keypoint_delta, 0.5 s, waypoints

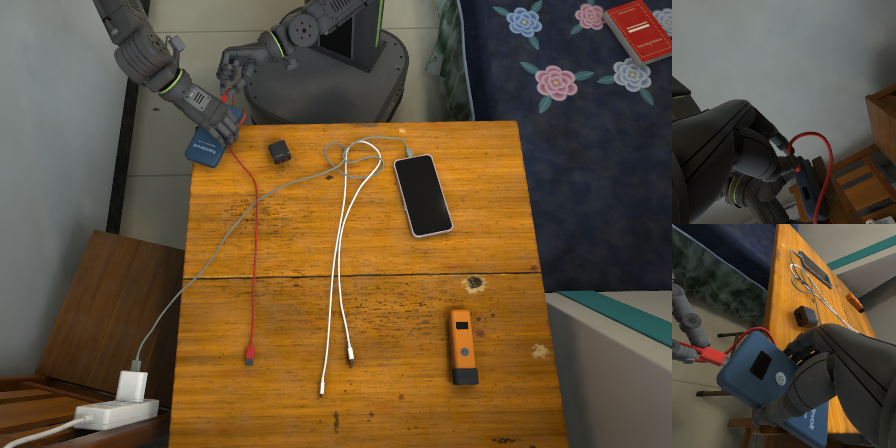R -239 883 521, -2 100 -5, 92 -1 -39, 63, tips 14 -1 105, 17 75 106, 2 75 106, -11 76 102, -23 70 92. L -231 892 612, -35 18 -92, 94 10 -34, 0, tips 13 -31 104, 14 -45 106, 6 -37 56, -8 -35 50, -18 -34 45. Base. Camera 1551, 0 94 34, 100 0 0

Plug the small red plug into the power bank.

R501503501512499495485500507t501546493i500474497m501485497r500494500l500501500 L503495495t500497500i500504499m500500504r500500502l500500503 B500500500
